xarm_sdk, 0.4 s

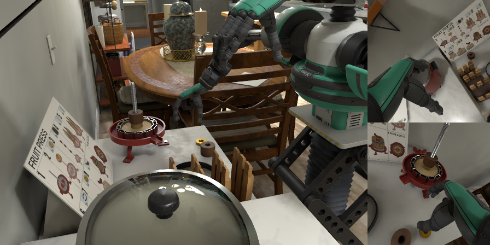R 407 -243 124, 13 20 -97, 83 -56 0, 72, tips 15 3 125, 23 90 126, 7 90 125, -10 40 66, -22 39 60. L 407 251 455, 0 0 -100, -100 0 0, 96, tips 15 12 123, 21 -106 124, 4 -106 125, -13 -107 122, -28 -104 102. Base. Camera 649 781 591, -20 -89 -42, -97 23 -3
right.set_servo_cartesian([407.1, -243.3, 123.9, -179.7, -13.7, 55.7])
right.set_gripper_position(634)
right.move_thumb(14.9, 3.4, 124.6)
right.move_index(23.5, 89.9, 125.8)
right.move_middle(6.7, 90.0, 125.2)
right.move_ring(-10.1, 40.0, 66.1)
right.move_little(-21.6, 38.9, 59.9)
left.set_servo_cartesian([406.6, 251.4, 454.6, 180.0, 0.0, -90.0])
left.set_gripper_position(850)
left.move_thumb(15.1, 12.0, 123.1)
left.move_index(21.1, -105.7, 124.2)
left.move_middle(4.0, -106.2, 125.3)
left.move_ring(-12.5, -106.9, 121.5)
left.move_little(-28.1, -104.4, 102.2)
base.move(0.0, 0.0, 0.0)

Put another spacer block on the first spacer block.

right.set_servo_cartesian([353.3, -185.6, 74.8, -179.9, -10.2, 42.1])
right.move_index(23.5, 90.1, 125.8)
right.move_middle(6.7, 89.9, 125.2)
right.move_ring(-10.2, 40.0, 65.9)
right.move_little(-21.4, 38.9, 60.0)
left.set_servo_cartesian([406.7, 251.6, 454.5, 180.0, 0.0, -90.0])
base.move(0.0, -0.1, 0.0)
